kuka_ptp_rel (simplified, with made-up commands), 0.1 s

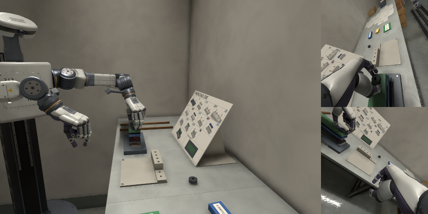R joints 88 23 -86 92 75 -56 20, 586 47 939, 3 4 -100, 62 78 5, 8, tips 15 30 124, 15 63 125, 7 43 74, -10 40 66, -22 39 59. L joints 53 82 -53 120 66 -61 35, 499 356 910, 0 -1 -100, -99 12 0, 33, tips 15 -23 124, 24 -71 125, 7 -71 125, -10 -40 66, -21 -39 60. Torso joints 621. Base. Camera 1227 -228 1209, -67 71 -22, 73 69 0

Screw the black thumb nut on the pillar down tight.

R: PTP_REL {A1 -0.01, A2 -0.03, A3 0.00, A4 -0.07, A5 0.02, A6 0.01, A7 -0.04}
R: GRIP(8.1)
L: PTP_REL {A1 -0.03, A2 -0.01, A3 -0.02, A4 -0.09, A5 0.02, A6 0.06, A7 -0.07}
L: GRIP(31.7)
L: SET_thumb({thumb_x 0.5, thumb_y -2.1, thumb_z 0.1})
L: SET_index({index_x 0.0, index_y 2.1, index_z -0.3})
L: SET_middle({middle_x 0.0, middle_y 2.3, middle_z 0.3})
